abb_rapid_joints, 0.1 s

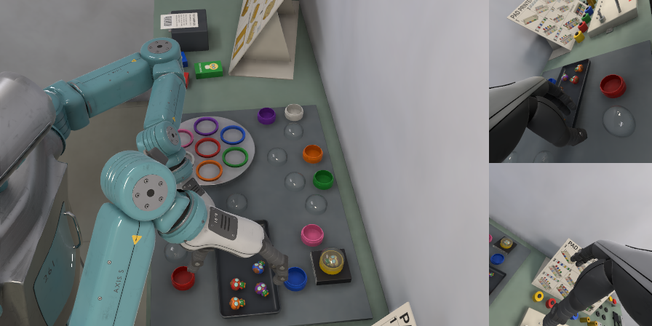R joints 127 27 -56 83 74 -115 48, 541 -171 1231, 0 0 -100, 100 0 0, 96, tips 15 -12 123, 21 106 124, 4 106 125. L joints 101 50 -84 137 62 -72 56, 436 104 916, 0 0 -100, -82 57 0, 37, tips 15 -20 125, 21 -73 126, 4 -73 125. Torso joints 197. Base. Camera 581 -563 1896, -5 66 -75, 100 6 0
T_ROB_R: MoveAbsJ [127.2,27.4,-56.2,82.6,73.5,-115.0,48.2], vmax, fine, tool0;
T_ROB_R: g_MoveTo 96.0;
T_ROB_R: Set_thumb [15.0,-12.0,123.1];
T_ROB_R: Set_index [21.2,105.6,124.3];
T_ROB_R: Set_middle [4.0,106.3,125.3];
T_ROB_L: MoveAbsJ [101.1,49.7,-83.7,137.2,62.5,-72.3,56.3], vmax, fine, tool0;
T_ROB_L: g_MoveTo 37.4;
T_ROB_L: Set_thumb [15.2,-20.5,124.7];
T_ROB_L: Set_index [21.2,-72.8,125.5];
T_ROB_L: Set_middle [4.2,-73.0,125.5];
Set_torso [197.3];
Set_base [0.0,0.0,0.0];

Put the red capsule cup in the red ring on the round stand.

T_ROB_L: MoveAbsJ [101.0,45.5,-83.8,137.3,60.8,-74.5,60.1], vmax, fine, tool0;
T_ROB_L: g_MoveTo 48.6;
T_ROB_L: Set_thumb [15.2,-13.5,124.7];
T_ROB_L: Set_index [21.2,-80.8,125.5];
T_ROB_L: Set_middle [4.2,-81.0,125.5];
Set_base [0.0,0.2,0.0];
